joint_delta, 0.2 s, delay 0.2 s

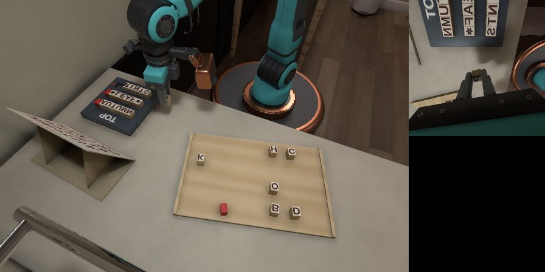R joints 38 2 108 1 70 -125, 536 -369 859, 0 1 -100, -100 5 0, 21. Camera 1045 -190 1363, -61 -8 -79, -15 99 2

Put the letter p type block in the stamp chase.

R615542453492506480479
